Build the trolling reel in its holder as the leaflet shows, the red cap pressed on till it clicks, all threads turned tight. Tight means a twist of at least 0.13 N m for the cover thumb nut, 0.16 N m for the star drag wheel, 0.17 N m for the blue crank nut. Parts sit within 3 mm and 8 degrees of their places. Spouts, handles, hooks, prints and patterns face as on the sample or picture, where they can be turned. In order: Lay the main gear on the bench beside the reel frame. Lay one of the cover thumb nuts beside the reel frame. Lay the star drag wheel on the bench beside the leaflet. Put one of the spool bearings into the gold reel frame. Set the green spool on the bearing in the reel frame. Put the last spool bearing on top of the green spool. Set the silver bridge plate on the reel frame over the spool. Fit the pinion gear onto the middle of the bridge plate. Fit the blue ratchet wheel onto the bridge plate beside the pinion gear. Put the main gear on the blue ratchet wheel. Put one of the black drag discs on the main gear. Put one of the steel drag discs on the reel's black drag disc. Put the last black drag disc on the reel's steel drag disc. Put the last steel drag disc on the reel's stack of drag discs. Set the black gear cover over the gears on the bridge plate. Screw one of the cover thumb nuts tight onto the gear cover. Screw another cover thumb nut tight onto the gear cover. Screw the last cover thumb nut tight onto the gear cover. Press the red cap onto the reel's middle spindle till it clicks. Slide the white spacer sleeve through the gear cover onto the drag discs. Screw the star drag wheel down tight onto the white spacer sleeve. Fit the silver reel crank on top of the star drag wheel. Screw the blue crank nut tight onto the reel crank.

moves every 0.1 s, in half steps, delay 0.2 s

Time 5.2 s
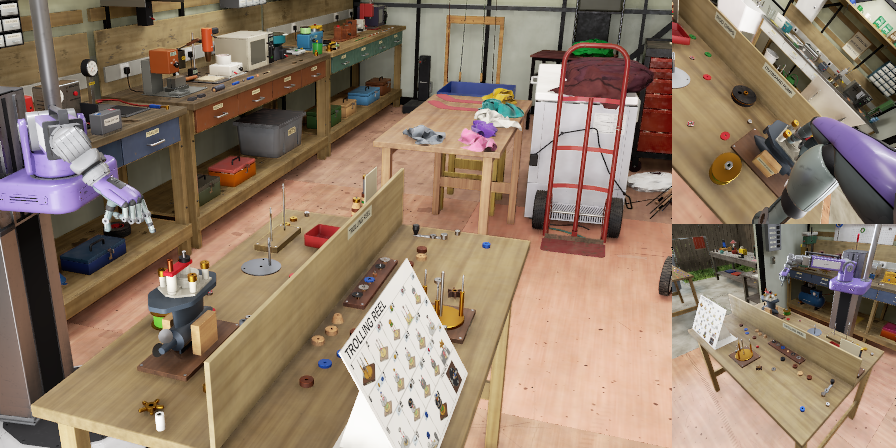C521 R379659647500600500598500481065t515490622i516603619m506537587r492531578l482532571e340612675

B521429477
B521430477
B520431477
B519434478
B518437480
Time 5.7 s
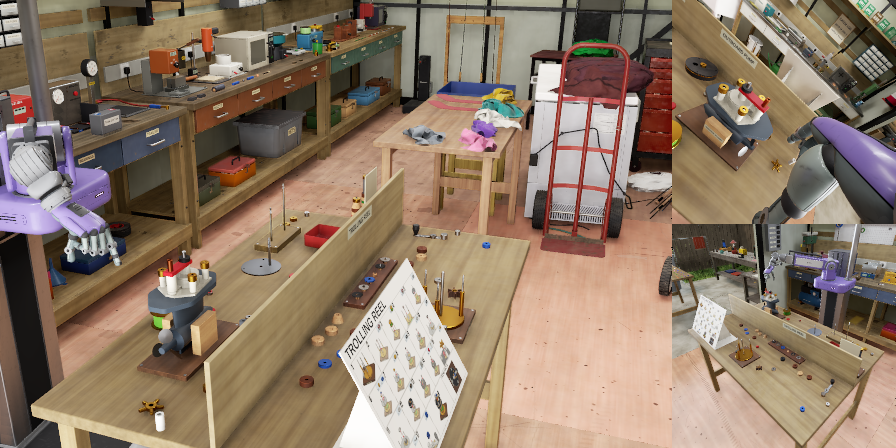C521 R371659601500600500596500473065t515490622i516603619m506537587r492531578l482532571e335612632

B517442482
B516449483
B514455485
B512463488
B509470490
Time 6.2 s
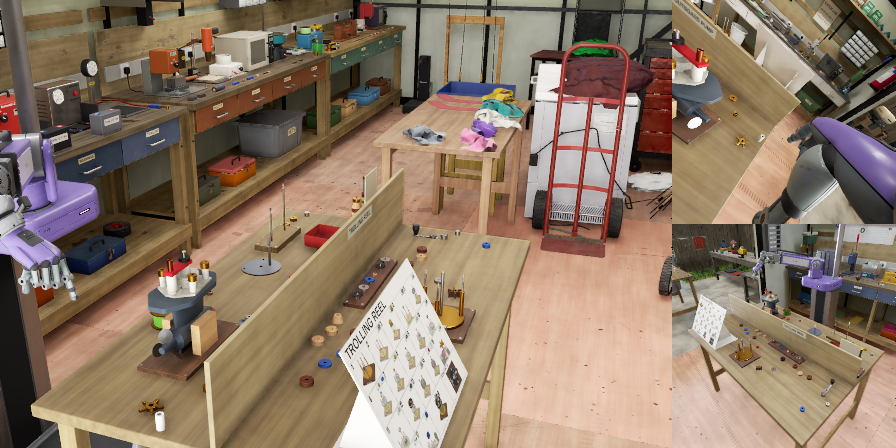C521 R362659564500600500594500466065t515490622i516603619m506537587r492531578l482532571e328612597

B506479493
B503487496
hold
hold
hold
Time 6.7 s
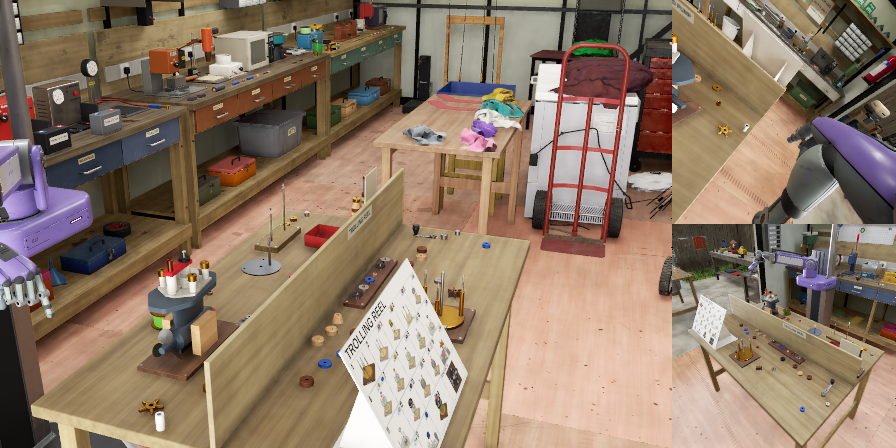C521 R357659550500600500593500464065t515490622i516603619m506537587r492531578l482532571e324612581

hold
hold
R513510513497488500500t500503500i500498501
R527522526496474501500t500507500i500495502
R543534536493464502500t500510500i500492502
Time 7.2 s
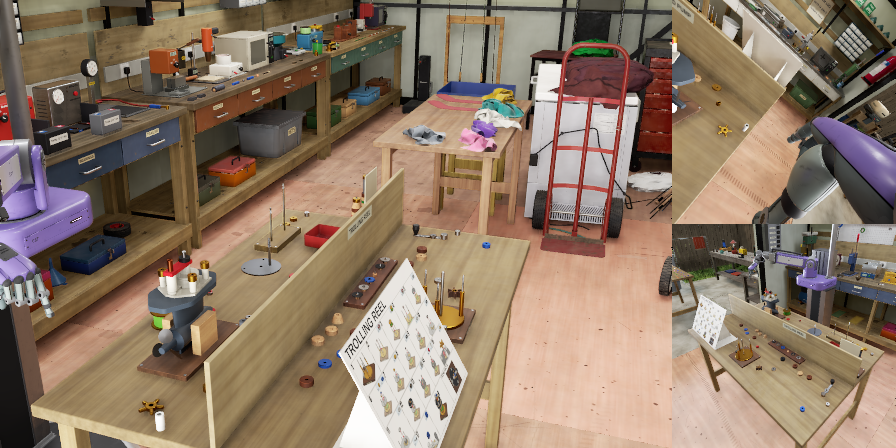C521 R357659550500600500593500464065t515490622i516603619m506537587r492531578l482532571e323612580

R550542537493460502500t500511500i500490503
R556550537493460502500t500509498i499490499
R560554536492460500500t500511490i499491495
R566562536492460500500t500511487i499491490
R570568534493460499500t500509488i501491487
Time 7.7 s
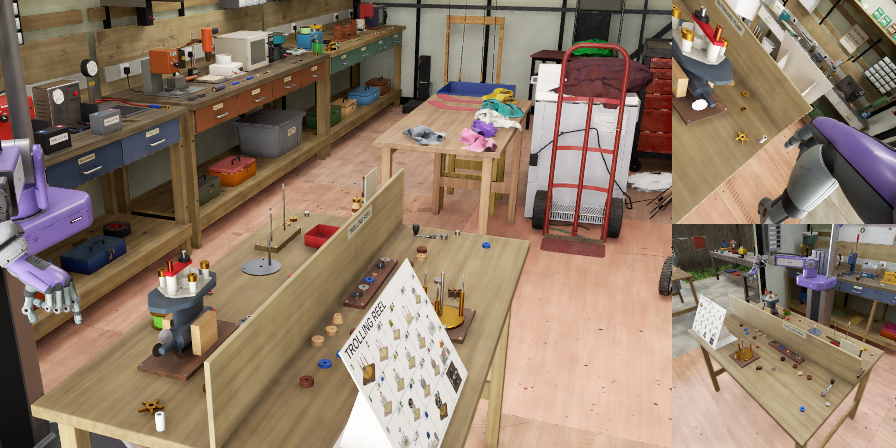C521 R369669558499600494600500495044t515504621i515590621m506537587r492531578l482532571e331619582

R575574531493460499500t501505493i501494492
R581578531493460496500t501505496i501496493
R584576534493460496500t500502499i500499500m500499499
R588572538493460496500t500507498i501493498m500498497r500499497l501500498
R590564539493460496500t500501499i500499498m500500499r500500499l501500500
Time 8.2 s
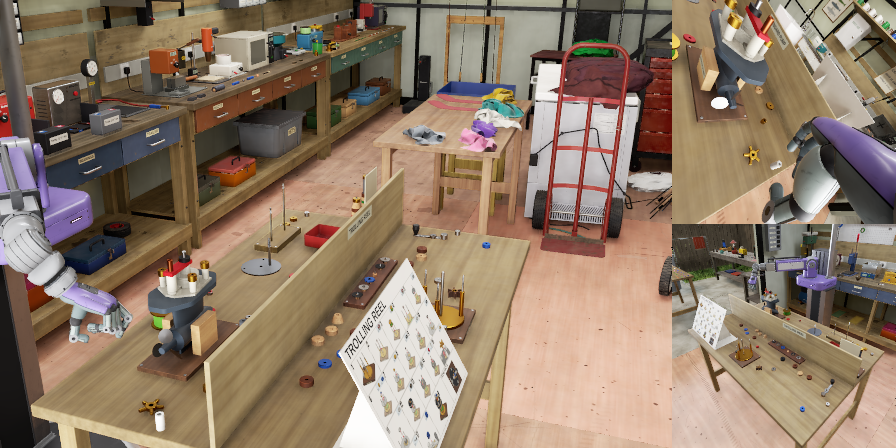C521 R388687566504599487596500529027t516516607i516579607m506537587r492531578l482532571e347633583

R591558544493458496500t500504499i500497498m500500499r500500499l501500500
R596550548494458494500t500498500i500503499m500501501r500500501l500500502
R597544552494460494500i500501499l500500501
R597536552494460494500
R596530554493460493500
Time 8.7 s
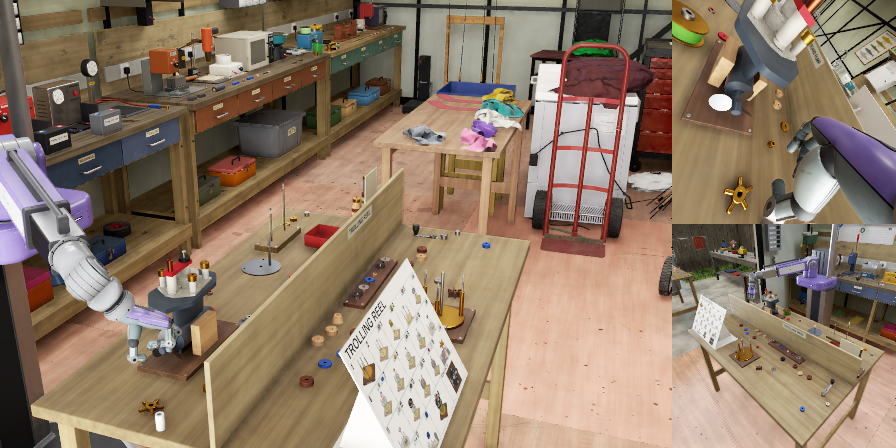C521 R411702577512598484580500560022t516520606i516577606m506536586r492531578l482532570e368647584

R590528551494460492500
R583528547497460492500
R574528538497460492500
R567526534497460492500
R558526529497460492500
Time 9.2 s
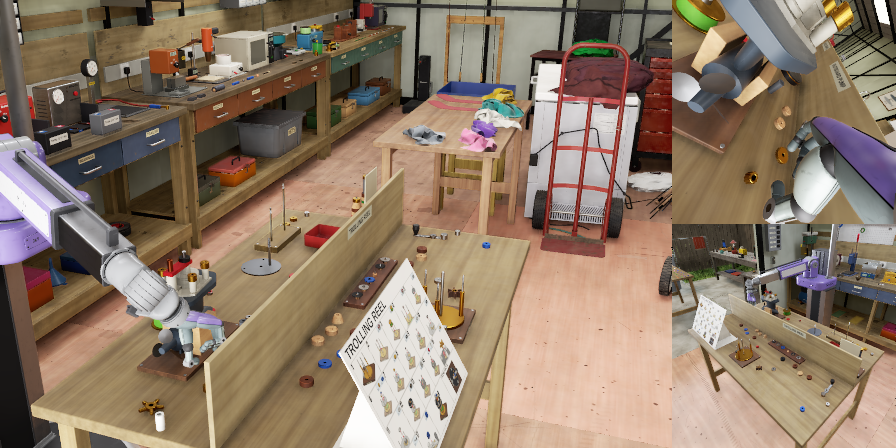C521 R434710589522596485554500584024t516518606i516578605m506536586r492531578l482532570e391655588

R553526526498460493500
R544526520498464493500
R534522516498468493500
R519512510499480496500
hold
